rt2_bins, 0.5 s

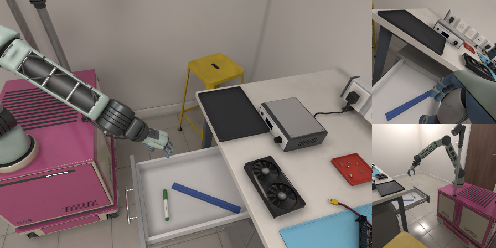R 555 534 340, -12 0 -99, 16 99 -2, 33, tips 13 17 104, 17 62 106, 4 63 105, -11 64 102, -24 65 92. Camera 1069 494 972, -68 18 -71, 25 97 0

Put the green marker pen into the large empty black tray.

0 147 145 36 129 126 135 147 128 128 128 128 128 128 128 128 128 128 128 128 128 128 128
